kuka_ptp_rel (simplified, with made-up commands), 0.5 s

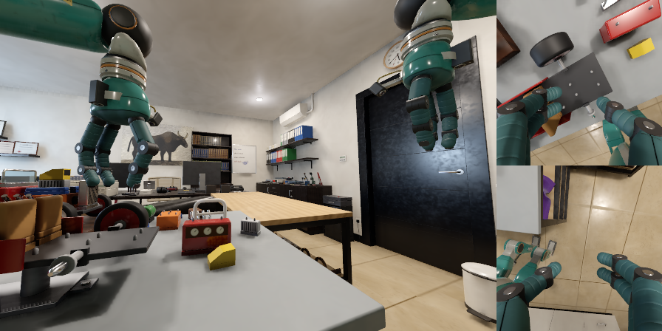R joints 126 105 -67 117 117 -106 115, 393 -348 216, 0 0 -100, 35 -94 0, 48, tips 0 -33 145, 12 32 147, -12 32 147. L joints 127 68 -73 111 -72 96 -40, 466 147 154, 1 2 -100, -38 -93 -3, 46, tips 0 32 145, 12 -31 147, -12 -31 146. Torso joints 354. Base. Camera 178 -14 154, 99 -16 7, -16 -99 0

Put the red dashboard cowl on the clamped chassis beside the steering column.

R: PTP_REL {A1 0.05, A2 -0.03, A3 0.04, A4 -0.01, A5 0.02, A6 -0.06, A7 0.05}
L: PTP_REL {A1 -2.68, A2 -22.73, A3 -1.48, A4 -22.75, A5 -7.78, A6 -2.25, A7 -48.38}
L: GRIP(47.6)
